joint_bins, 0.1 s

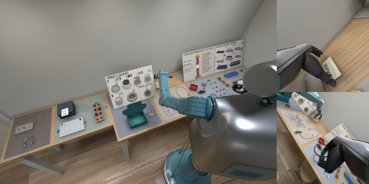R joints 34 37 -19 126 60 -93 -2, 421 -178 230, 0 0 -100, 65 76 0, 0, tips 18 37 107, 19 52 108, 7 45 64. L joints 41 21 -7 60 8 -60 22, 623 409 58, 2 0 -100, -91 -41 -2, 96, tips 15 10 124, 21 -104 125, 4 -104 125. Torso joints 361. Base. Camera -339 454 966, 65 10 -75, 16 -99 0

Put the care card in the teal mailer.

128 128 128 128 128 128 128 1 128 128 128 128 128 128 128 128 128 129 127 128 119 127 136 128 255 128 128 128 128 128 128 128 128 128 128 128 128 128
